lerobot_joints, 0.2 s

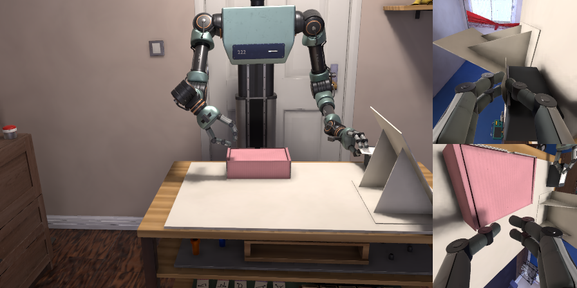R joints 28 7 79 50 -97 -77, 584 -126 150, 11 68 -72, 3 72 69, 12, tips 0 -15 146, 12 14 146, -12 14 146. L joints -19 13 91 -134 -21 148, 519 361 89, 98 19 -1, -1 0 -100, 0, tips 0 8 146, 12 -7 147, -12 -7 147. Torso joints 772. Base. Camera 1951 -109 592, -95 -5 -32, -4 100 -3
{"right_j1.pos": 28.0, "right_j2.pos": 6.8, "right_j3.pos": 79.3, "right_j4.pos": 50.1, "right_j5.pos": -96.9, "right_j6.pos": -77.3, "right_grip.pos": 10, "right_thumb_x.pos": 0.0, "right_thumb_y.pos": -15.2, "right_thumb_z.pos": 145.6, "right_index_x.pos": 11.5, "right_index_y.pos": 14.3, "right_index_z.pos": 146.4, "right_middle_x.pos": -11.5, "right_middle_y.pos": 14.5, "right_middle_z.pos": 146.4, "left_j1.pos": -19.0, "left_j2.pos": 13.0, "left_j3.pos": 91.0, "left_j4.pos": -133.6, "left_j5.pos": -21.0, "left_j6.pos": 148.2, "left_grip.pos": 0, "left_thumb_x.pos": 0.0, "left_thumb_y.pos": 8.4, "left_thumb_z.pos": 146.2, "left_index_x.pos": 11.5, "left_index_y.pos": -6.9, "left_index_z.pos": 147.2, "left_middle_x.pos": -11.5, "left_middle_y.pos": -6.6, "left_middle_z.pos": 147.0, "t1.pos": 771.9, "forward.pos": 0.0, "left.pos": 0.0, "turn_left.pos": 0.0}

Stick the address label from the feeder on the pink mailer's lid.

{"right_j1.pos": 27.9, "right_j2.pos": 6.9, "right_j3.pos": 79.6, "right_j4.pos": 50.2, "right_j5.pos": -97.0, "right_j6.pos": -77.2, "right_grip.pos": 10, "right_thumb_x.pos": 0.0, "right_thumb_y.pos": -15.8, "right_thumb_z.pos": 144.9, "right_index_x.pos": 11.5, "right_index_y.pos": 15.1, "right_index_z.pos": 146.4, "right_middle_x.pos": -11.5, "right_middle_y.pos": 14.9, "right_middle_z.pos": 146.4, "left_j1.pos": -20.4, "left_j2.pos": 14.4, "left_j3.pos": 96.3, "left_j4.pos": -123.8, "left_j5.pos": -19.1, "left_j6.pos": 139.1, "left_grip.pos": 0, "left_thumb_x.pos": 0.0, "left_thumb_y.pos": -3.6, "left_thumb_z.pos": 139.2, "left_index_x.pos": 11.5, "left_index_y.pos": 1.1, "left_index_z.pos": 142.2, "left_middle_x.pos": -11.5, "left_middle_y.pos": 0.4, "left_middle_z.pos": 142.0, "t1.pos": 772.0, "forward.pos": 0.1, "left.pos": 0.1, "turn_left.pos": 0.0}
